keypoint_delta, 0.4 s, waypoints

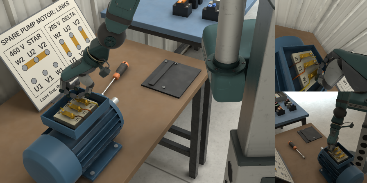R -221 661 780, -4 100 -4, -99 -4 10, 0, tips 19 35 107, 19 56 109, 7 44 70. Base. Camera 868, -4 64 77, 100 6 0

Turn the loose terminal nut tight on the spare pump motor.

R501500501504500499495500500t503498499i499504500m500500499 B500500500
